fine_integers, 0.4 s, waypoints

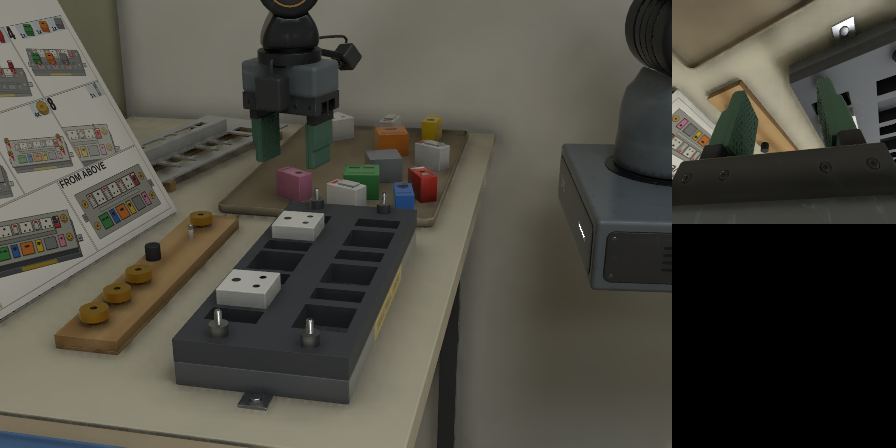R 507 111 97, -1 0 -100, -92 39 1, 56. Base. Camera 345 1098 381, 11 -93 -35, -99 -11 -1
50744,11092,9684,17381,-26151,-108,5573,0,0,0

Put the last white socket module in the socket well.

50767,-3982,9686,14590,-27822,-72,5573,0,0,0
